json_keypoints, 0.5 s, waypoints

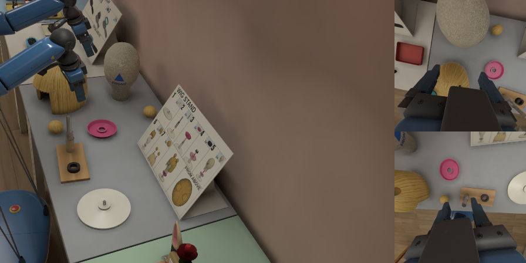R 383 -9 1019, 17 21 -96, 40 -91 -13, 50. L 410 318 1029, 31 17 -94, 28 -96 -8, 94. Base. Camera 423 -1249 1826, 25 76 -60, 97 -20 15
{"right": {"points": [362.7, -33.7, 1135.1, 368.7, 23.0, 1023.9, 396.6, -41.0, 1015.0]}, "left": {"points": [373.5, 297.8, 1141.6, 426.2, 263.6, 1024.6, 394.5, 372.7, 1033.9]}, "base": [0.0, 0.0, 0.000]}

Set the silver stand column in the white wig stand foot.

{"right": {"points": [349.4, -19.0, 1091.7, 320.8, 1.6, 971.8, 380.2, -35.9, 971.7]}, "left": {"points": [384.6, 317.0, 1141.5, 450.4, 279.4, 1032.4, 414.4, 387.5, 1033.0]}, "base": [-0.1, 0.0, 0.000]}
